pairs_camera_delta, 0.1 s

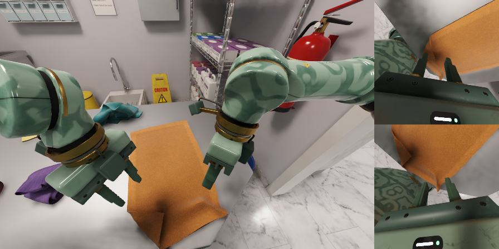R 56 115 287, -21 84 49, 44 -37 82, 40. L -128 136 266, 22 79 58, 41 -61 68, 40. Base. Head -10 42. Camera 1218, 0 -74 -67

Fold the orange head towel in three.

R: position x=-5 y=-18 z=+13 rotation rx=+2.0 ry=-8.0 rz=-3.1 | L: position x=-5 y=-10 z=+5 rotation rx=-0.5 ry=-5.2 rz=-5.4
